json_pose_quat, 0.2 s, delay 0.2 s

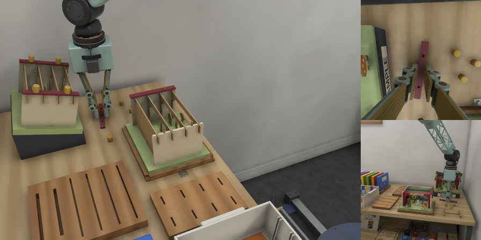R 801 -646 23, 0 0 -100, -98 17 0, 15. Base. Camera 921 273 639, -32 -74 -59, -92 40 1
{"arm": {"position": [0.801, -0.646, 0.023], "rotation": [0.000, 0.642, -0.766, 0.000], "gripper": 0.015}, "base": [0.000, 0.000, 0.000]}

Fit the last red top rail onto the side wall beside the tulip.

{"arm": {"position": [0.802, -0.646, 0.035], "rotation": [-0.001, 0.642, -0.766, 0.000], "gripper": 0.000}}
